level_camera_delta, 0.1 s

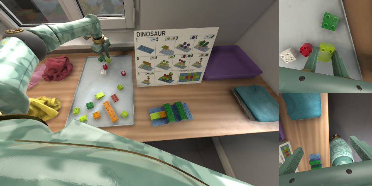R 558 151 72, 0 100 0, 24 0 -97, 110. L -236 455 535, 1 100 1, 53 -1 85, 31. Base. Camera 507, 0 87 48, 100 0 0

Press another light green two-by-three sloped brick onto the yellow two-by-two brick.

R500500500 L516478481500510500469 B500500500
